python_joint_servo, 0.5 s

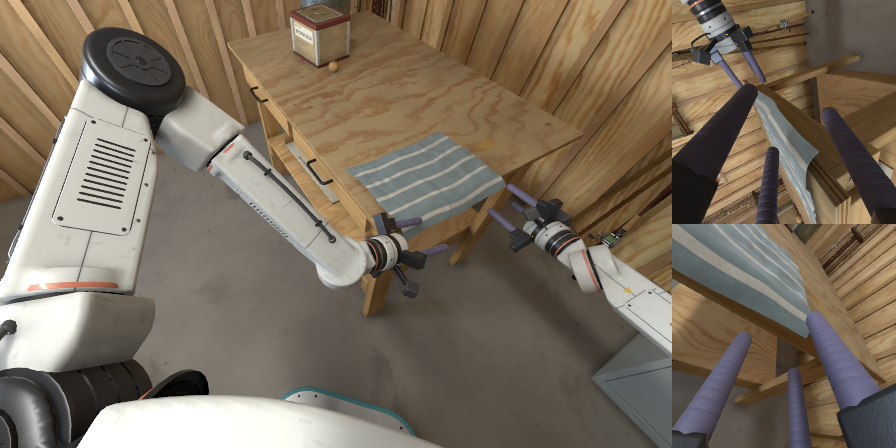R joints 38 68 120 102 27 -1 -47, 721 -280 790, 82 52 -24, 20 13 97, 70. L joints 109 23 43 130 -28 60 17, 530 -81 809, 65 -64 -41, -29 29 -91, 80. Torso joints 619. Camera 126 17 1368, 57 16 -80, 26 -97 0
right.servo_j([0.671, 1.194, 2.097, 1.783, 0.464, -0.020, -0.828])
right.gripper.move(0.070)
left.servo_j([1.903, 0.409, 0.757, 2.271, -0.491, 1.054, 0.304])
left.gripper.move(0.080)
torso.move(0.619)

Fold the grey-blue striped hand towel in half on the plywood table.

right.servo_j([0.732, 1.086, 2.068, 1.679, 0.446, -0.025, -0.829])
left.servo_j([1.920, 0.502, 0.726, 2.232, -0.517, 0.916, 0.356])
left.gripper.move(0.077)
